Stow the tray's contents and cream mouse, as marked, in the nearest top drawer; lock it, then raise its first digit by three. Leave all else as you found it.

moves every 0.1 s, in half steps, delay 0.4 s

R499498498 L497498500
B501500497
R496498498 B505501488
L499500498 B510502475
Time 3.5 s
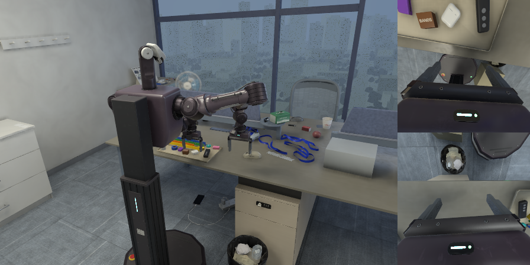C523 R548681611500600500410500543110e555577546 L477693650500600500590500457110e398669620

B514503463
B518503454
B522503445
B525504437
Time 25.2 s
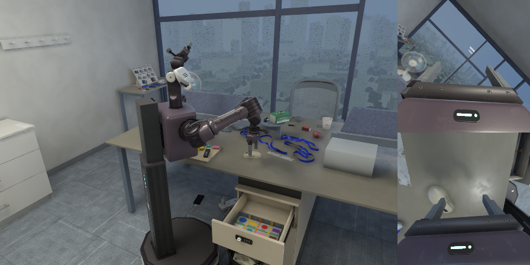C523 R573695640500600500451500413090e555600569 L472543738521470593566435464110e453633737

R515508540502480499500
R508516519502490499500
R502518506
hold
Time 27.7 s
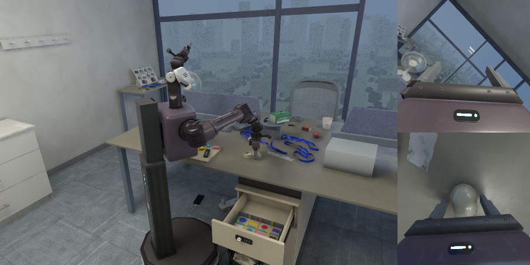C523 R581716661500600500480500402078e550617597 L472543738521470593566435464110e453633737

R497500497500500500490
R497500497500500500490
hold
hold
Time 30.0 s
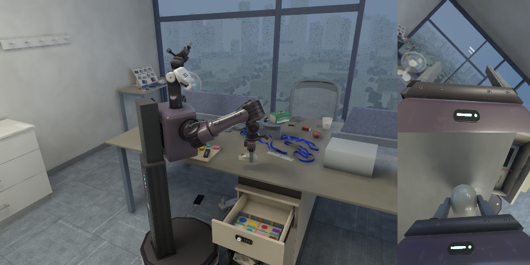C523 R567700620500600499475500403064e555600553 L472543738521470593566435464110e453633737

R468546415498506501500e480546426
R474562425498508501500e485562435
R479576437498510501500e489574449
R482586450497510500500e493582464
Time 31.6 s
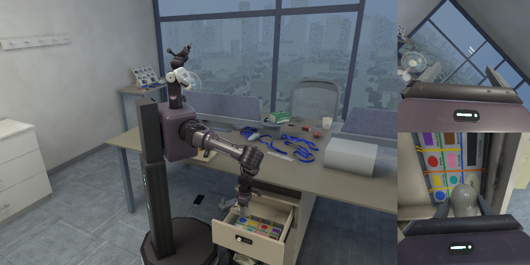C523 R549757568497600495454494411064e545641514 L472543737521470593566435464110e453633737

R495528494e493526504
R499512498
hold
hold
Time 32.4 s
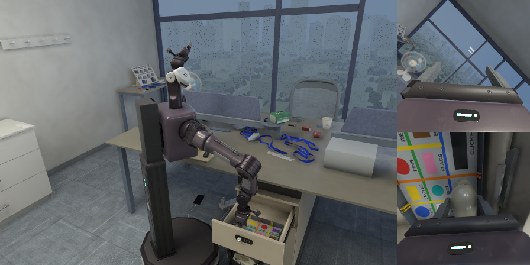C523 R545781559497600494449493414064e544652517 L472543737521470593566435464110e453633737

R499534498
R499542498
R499536498
R497522500499500498510
R499510498499500498504
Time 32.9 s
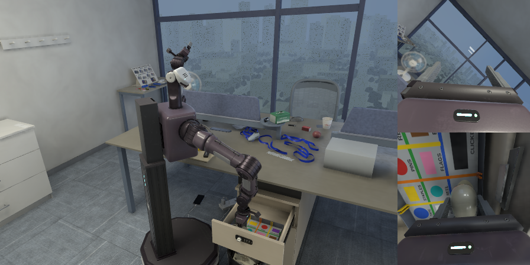C523 R545784559496600494449493414064e544654518 L472543737521470593566435464110e453633737

hold
hold
hold
R499502498500500500500
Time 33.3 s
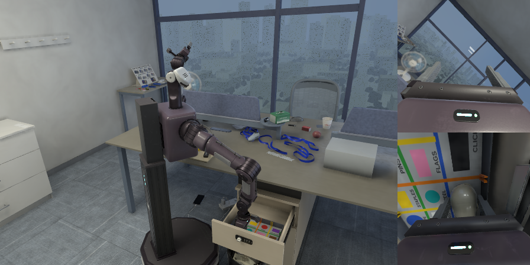C523 R545792559497600493449493414064e544659522 L472543737521470593566435464110e453633737

hold
hold
R500490500
R500476500
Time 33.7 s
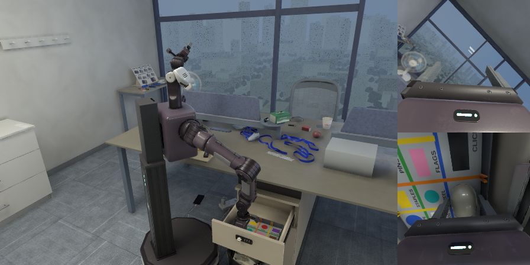C523 R545792558497600494449493414067e544659521 L472543737521470593566435464110e453633737

R501450502
R501428507
R506420529500506500500e505462488
R510418549500512500500
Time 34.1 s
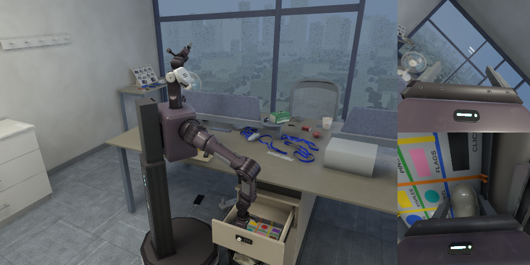C523 R545791559497600494449494414068e544658521 L472543737521470593566435464110e453633737

R513414557500518500500
R511412551499524498500
R509406539499528498500
R508400525500530500500
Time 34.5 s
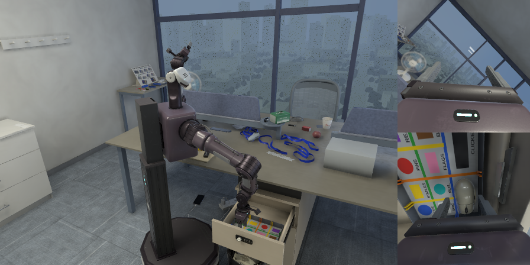C523 R546777562497600494448494415068e544651516 L472543737521470593566435464110e453633737

R508398519500532500500e500464487
R507398518500534500500e502462493
R508398519500534500500
R508398519499534498500e506464501
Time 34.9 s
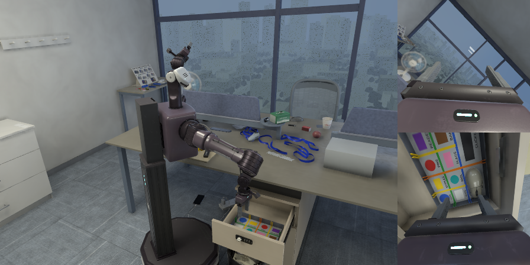C523 R548757573497600495434494425068e545645516 L472543737521470593566435464110e453633737

R507398521499534498500e511450507
R506400523502534499500e511436514 Le496498501
R504408530502534499500e515430524 Le504504502
R500414541500534500472e518430532
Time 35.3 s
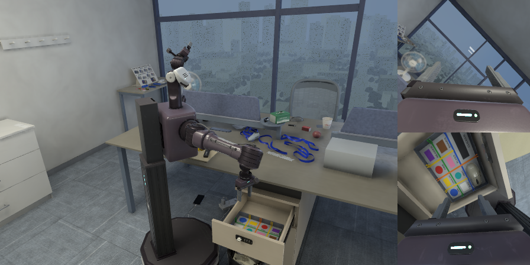C523 R550734577497600496417495444068e545637513 L472543737521470593566435464110e453633737

R496426552500534500500e521426547
R491438562500536500500e520422562
R487450573500536500500e520426577
R484460584500536497500e519432588
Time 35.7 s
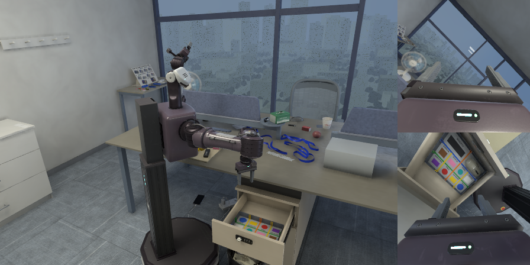C523 R552713583498600497405497467068e547624515 L472543737521470593566435464110e453633737

R480474592500534497500e518446594
R477486597502532499500e518470600
R476492600502532499500e518490600
R475494598502532499500e513500598
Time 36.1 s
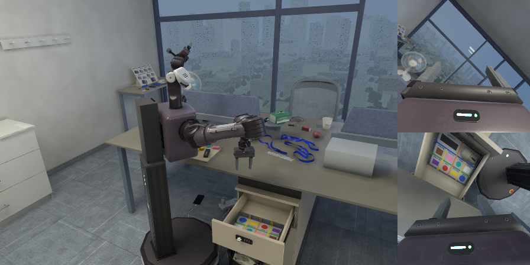C523 R551698596497600498400497494058e551607528 L472543737521470593566435464110e454633737

R475496598502532499500e506504599
R474496597502532499500e499506597
R477496589503528497500e493506586
R482496575503524497500
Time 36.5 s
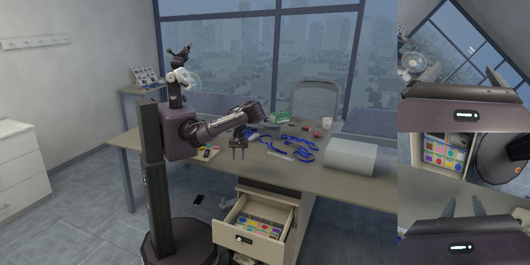C523 R546694618499600498402499520040e554599551 L472543738521470593566435464110e454633737

R485496551503518500500
R490496529501510502500
R496498511
R498500501502500499500
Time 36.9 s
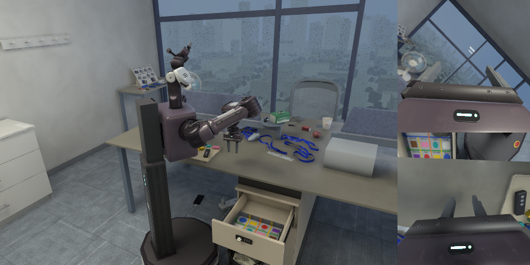C523 R540694640500600499409500542040e554600572 L472543738521470593566434464110e454633737

hold
hold
R500498497500500500500
hold
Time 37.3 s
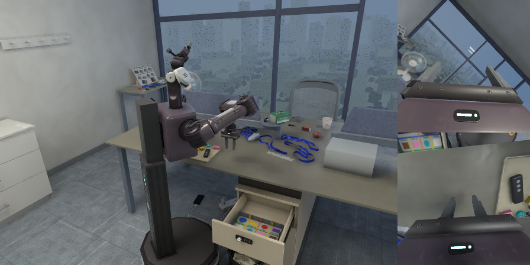C523 R538693648499600499414500550040e553601580 L472543738521470593566435464110e454633737

B498503500
B491512500
B481525500
B473536500
B470541500
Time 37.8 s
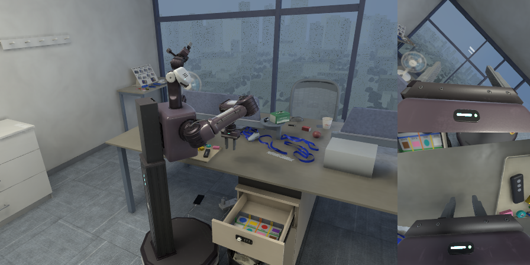C523 R538693648500600499414500550040e553601580 L472543738521470593566435464110e454633737

B470541500
B473536500
R506502495 B480527500
B490514500
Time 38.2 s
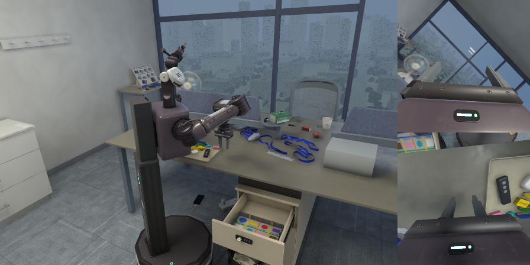C523 R528693654499600500414500550040e542601585 L463543742521470593567435464110e443633743

hold
hold
hold
hold
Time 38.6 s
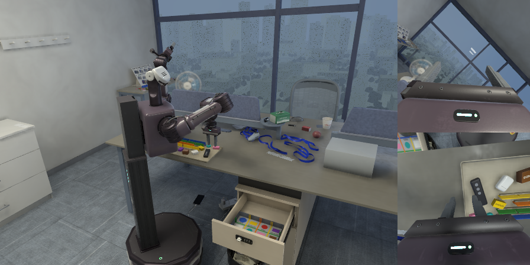C523 R509693665500600499413501550040e525601595 L442543755521470593566434464110e426633753

hold
hold
hold
hold
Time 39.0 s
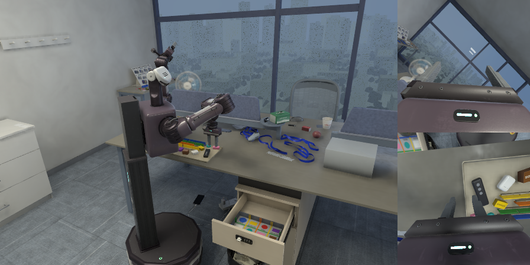C523 R511694664499600500414500550040e524601596 L445543753521470593567435464110e425633753

hold
hold
R503506503500500500474
R508518509
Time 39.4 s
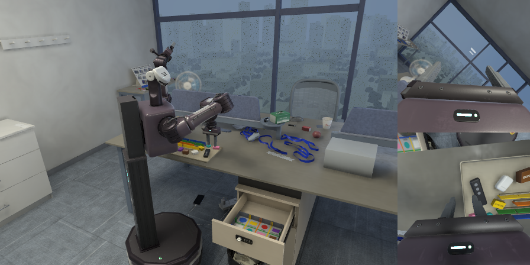C523 R509693665500600499413500550040e524601596 L443543754521470593566435464110e425633753

R515534518
R522546526502500499500
R519550523
R511546514502502499500
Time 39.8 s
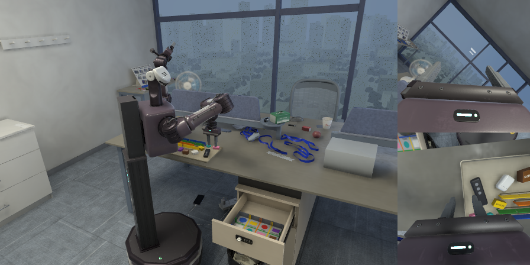C523 R510695666500600499414500550040e524601597 L443543754521470593566435464110e425633753

R504544505
R499542498
R500534497e499514511
R500524497
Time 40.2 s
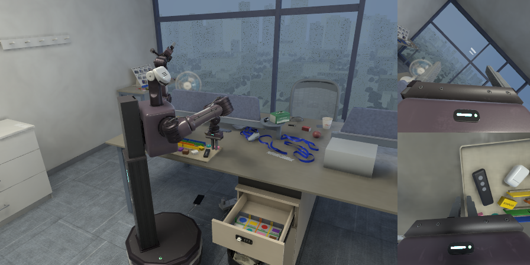C523 R514705671500600499414500550014e524607602 L443543754521470593566435464110e425633753

R499512498
hold
hold
R499498496500500500486
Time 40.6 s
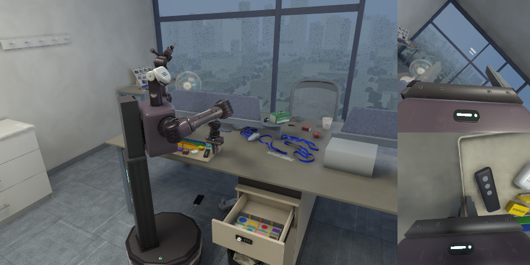C523 R515714671500600500414500551014e525612605 L443543754521470593566435464110e425633753

hold
R499498498
hold
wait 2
R502498496
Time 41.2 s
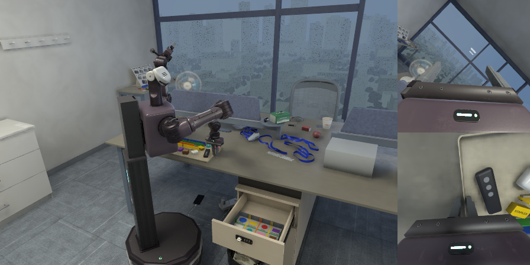C523 R515715671500600500414500551014e525613605 L443543754521470593566435464110e425633753

R506498492
R517498486
R531498475
R545498463
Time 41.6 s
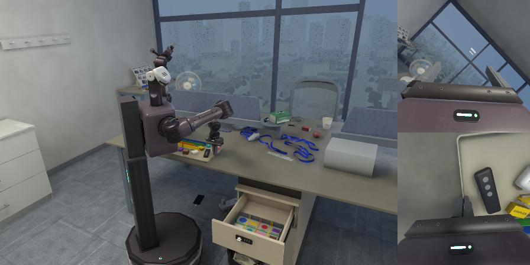C523 R514715672500600500414500551003e525613605 L443543754521470593566435464110e425633753

R558498447
R564498436
R568498428e511490441
R567498427e508490441
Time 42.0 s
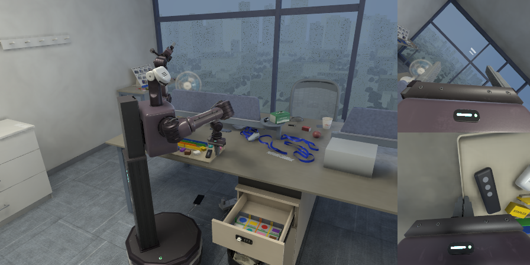C523 R519715668500600500414500551003e526612602 L443543754521470593566435464110e425633753

R569498430e505490446
R573498434
R578498441
R580498447
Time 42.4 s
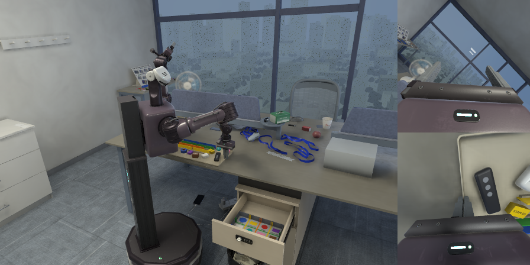C523 R534715654500600500414500551003e529611590 L443543754521470593566435464110e425633753

R582498448e504514476
R582498448e505520481
R582498448e504520486
R579498451e505524493
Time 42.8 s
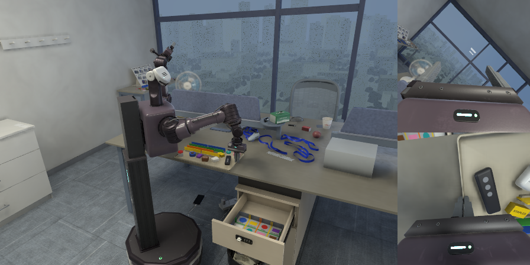C523 R550715641500600500414500550003e530610579 L443543754521470593566435464110e425633753

R566498458
R550498466
R533498478
R520498486
